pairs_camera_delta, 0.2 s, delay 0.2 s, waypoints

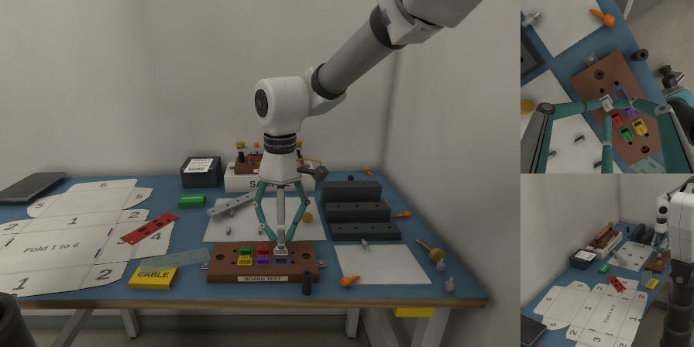R 44 140 621, 4 91 41, -89 22 -41, 20, tips 0 -17 199, 14 8 199, -14 8 199. Base. Camera 435, -4 -91 -41

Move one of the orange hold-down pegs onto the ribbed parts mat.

position x=-1 y=-6 z=-2 rotation rx=+0.3 ry=+0.0 rz=+0.1 grip=+10 thumb thumb_x=+0 thumb_y=-4 thumb_z=+1 index index_x=+4 index_y=+3 index_z=+0 middle middle_x=-4 middle_y=+3 middle_z=+1 | base forward=+0 left=+0 turn_left=+0.0
